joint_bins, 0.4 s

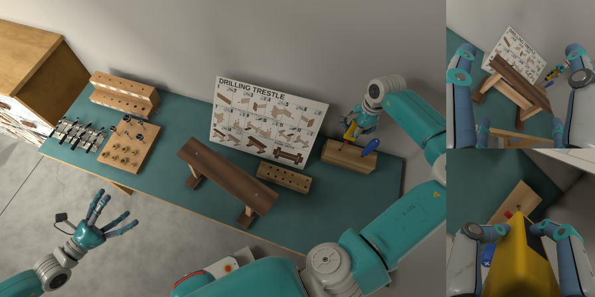R joints 50 102 -67 79 -71 76 -141, 355 -665 225, 0 1 -100, 63 -78 -1, 34, tips 0 -25 121, 23 0 122, 0 23 122, -24 0 121. L joints 87 77 -114 130 -89 -32 -11, 419 131 309, 45 -89 -8, 5 -7 100, 126, tips 0 73 123, 73 0 123, 0 -73 123, -73 0 123. Torso joints 570. Base. Camera 116 -114 1025, 42 -13 -90, -42 -91 -7

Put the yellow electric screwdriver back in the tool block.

125 127 127 128 128 123 128 39 128 128 128 128 128 128 128 128 128 128 128 128 128 128 128 128 128 128 128 255 128 128 128 128 128 128 128 128 128 128 128 128 128 128 128 128
